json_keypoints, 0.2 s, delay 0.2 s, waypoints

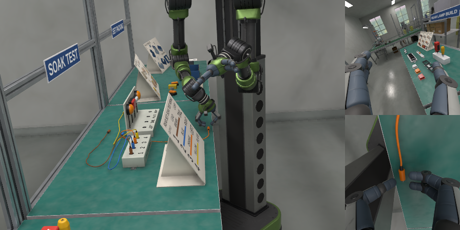R 108 -37 826, -13 -12 -98, 69 -72 0, 23, tips 0 -20 130, 12 20 131, -12 20 131. L 572 464 1253, 81 58 -7, 50 -75 -43, 126, tips 0 75 145, 12 -74 147, -12 -74 147. Base. Camera 1475 1314 1556, -61 -73 -32, -75 66 -9
{"right": {"points": [123.4, -22.8, 944.5, 93.0, -21.8, 826.4, 122.7, -52.9, 826.3], "thumb": [0.0, -20.3, 129.5], "index": [11.5, 19.8, 130.9], "middle": [-11.5, 19.9, 130.7]}, "left": {"points": [474.3, 394.4, 1261.3, 608.2, 408.9, 1221.3, 535.4, 518.8, 1284.2], "thumb": [0.0, 75.2, 145.4], "index": [11.5, -74.1, 146.5], "middle": [-11.5, -74.1, 146.5]}, "base": [0.0, 0.0, 0.000]}

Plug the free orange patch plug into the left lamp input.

{"right": {"points": [122.9, -22.3, 918.1, 92.5, -21.0, 800.0, 122.3, -52.2, 799.9], "thumb": [0.0, -20.3, 129.6], "index": [11.5, 20.3, 130.7], "middle": [-11.5, 19.6, 130.6]}, "left": {"points": [473.4, 394.7, 1262.2, 607.3, 408.2, 1221.8, 535.3, 518.9, 1284.3]}, "base": [-0.1, -0.4, 0.000]}
